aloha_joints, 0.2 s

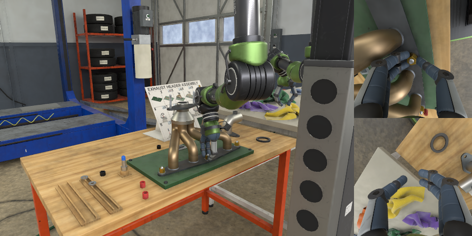R joints 31 -13 115 -41 -105 -91, 289 -430 182, 0 -1 -100, 64 77 0, 23, tips 0 -21 145, 12 19 146, -12 20 147. L joints -26 -18 98 3 -109 6, 284 118 47, 19 -7 -98, -92 34 -20, 13, tips 0 15 146, 12 -15 147, -12 -14 148. Torso joints 740. Base. Camera -403 813 453, 76 -60 -25, -62 -78 -1
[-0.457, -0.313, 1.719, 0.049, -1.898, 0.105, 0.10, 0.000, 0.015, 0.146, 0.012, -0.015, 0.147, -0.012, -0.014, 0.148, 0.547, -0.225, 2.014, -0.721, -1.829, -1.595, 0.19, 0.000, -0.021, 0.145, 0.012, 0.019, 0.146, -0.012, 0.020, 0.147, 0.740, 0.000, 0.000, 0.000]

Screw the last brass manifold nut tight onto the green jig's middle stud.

[-0.458, -0.312, 1.717, 0.053, -1.898, 0.113, 0.00, 0.000, 0.000, 0.138, 0.012, -0.004, 0.142, -0.012, -0.001, 0.141, 0.547, -0.225, 2.014, -0.721, -1.829, -1.595, 0.19, 0.000, -0.021, 0.144, 0.012, 0.019, 0.146, -0.012, 0.021, 0.146, 0.740, 0.000, 0.000, 0.000]
